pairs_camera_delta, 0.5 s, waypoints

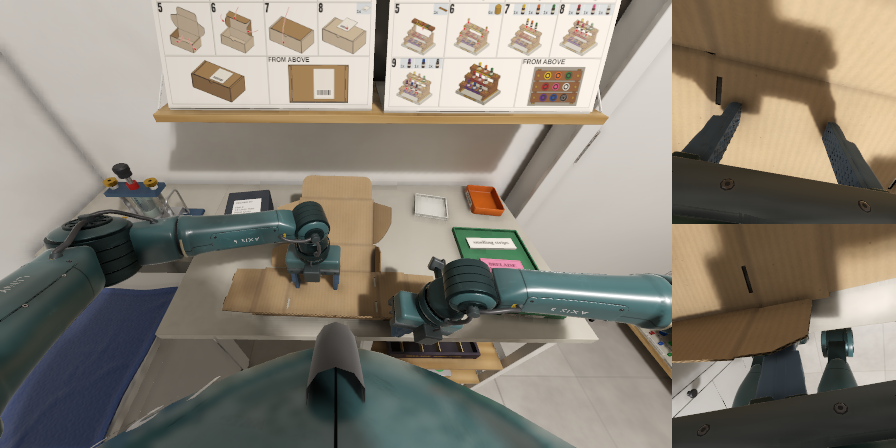R 124 213 502, -29 61 74, 96 23 18, 0. L -47 142 602, 0 69 72, 100 3 -3, 80. Base. Head 0 46. Camera 545, 0 -70 -72

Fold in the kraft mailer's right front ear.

R: position x=+14 y=+19 z=+1 rotation rx=-5.2 ry=+0.1 rz=-2.0 grip=+1 | L: position x=-1 y=+14 z=+6 rotation rx=-0.9 ry=-0.2 rz=+0.5 grip=-1 | base forward=+0 left=+0 turn_left=+0.0 | head pan=-0.1 tilt=+0.0
